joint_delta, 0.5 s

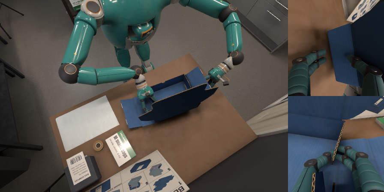R joints 95 61 -89 122 -163 72 13, 583 -130 26, 80 6 -59, 4 -100 -4, 0, tips 0 -9 145, 12 10 146, -12 3 145. L joints 76 68 -50 86 -52 53 -86, 592 138 87, 16 -82 -55, -28 -57 77, 53, tips 0 37 146, 12 -32 146, -12 -33 147. Torso joints 399. Base. Camera 783 -290 808, -36 18 -92, 42 91 1

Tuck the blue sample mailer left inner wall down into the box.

R498469493483497536506500t500514493i500488496m500491496 L477514520464521540446509t500508501i500500500m500500500
